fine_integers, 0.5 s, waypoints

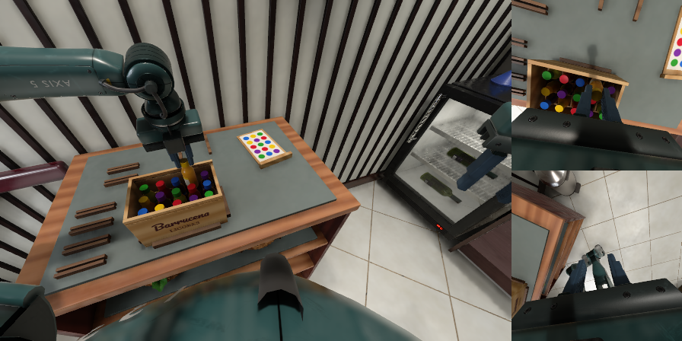R 335 -335 234, 0 0 -100, -43 -90 0, 40. L 431 204 162, 16 8 -98, 43 -90 0, 18. Base. Head 5 45. Camera 111 7 467, 70 6 -71, 9 -100 0
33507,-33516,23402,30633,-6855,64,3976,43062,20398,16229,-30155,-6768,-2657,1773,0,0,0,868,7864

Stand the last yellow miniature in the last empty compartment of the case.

33517,-33521,23464,30634,-6856,67,3976,43101,20398,11004,-30190,-6620,-2613,0,-9,18,1,847,7864
